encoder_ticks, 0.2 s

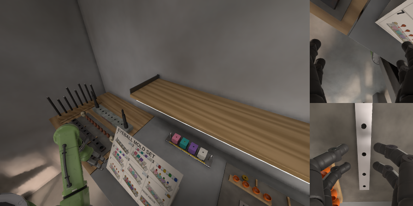R joints 70 -29 80 61 122 146 -95, 208 -544 77, 1 0 -100, -84 55 -1, 40, tips 18 -28 146, 18 28 147, -18 28 146, -18 -28 147. L joints 32 -38 93 63 75 -165 133, 369 379 137, 0 0 -100, 0 -100 0, 126, tips 18 74 147, 18 -74 147, -18 -74 147, -18 74 147. Torso joints 738. Base. Camera 118 6 750, 80 6 -59, 7 -100 0
2846,1718,2956,2742,3439,3705,969,40,18,-28,146,18,28,147,-18,28,146,-18,-28,147,2415,1616,3109,2765,2904,172,3560,126,18,74,147,18,-74,147,-18,-74,147,-18,74,147,738,0,0,2048

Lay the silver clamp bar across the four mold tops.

2866,1722,2957,2735,3439,3698,953,40,18,-28,147,18,28,147,-18,28,147,-18,-28,147,2415,1616,3109,2765,2903,172,3560,126,18,74,147,18,-74,147,-18,-74,147,-18,74,147,738,0,0,2048
